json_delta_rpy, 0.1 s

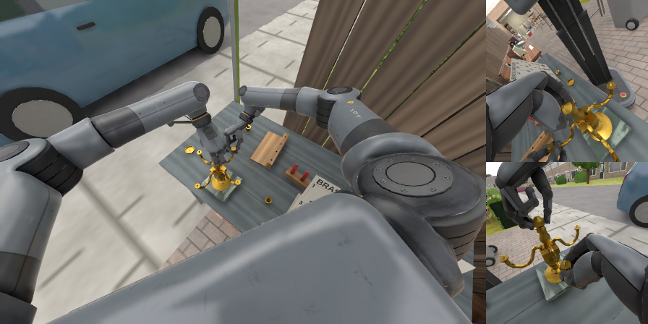R 504 -148 162, -66 23 -71, 33 95 0, 3, tips 17 37 123, 24 55 124, 6 59 123, -14 43 56. L 448 -52 240, 0 0 -100, 96 27 0, 21, tips 12 -28 123, 25 -64 124, 6 -67 125, -13 -41 58. Base. Head -23 59. Camera 112 -25 751, 47 -20 -86, -39 -92 0

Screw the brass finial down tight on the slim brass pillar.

{"right": {"grip": 0.00}, "left": {"position": {"x": 0.3, "y": 0.4, "z": -0.1}, "rotation": {"roll": -0.1, "pitch": 0.0, "yaw": 6.3}, "grip": 0.06, "thumb": {"thumb_x": 2.1, "thumb_y": -0.5, "thumb_z": 0.2}, "middle": {"middle_x": 0.0, "middle_y": 1.6, "middle_z": -1.5}, "ring": {"ring_x": -0.2, "ring_y": -1.2, "ring_z": -1.0}}}
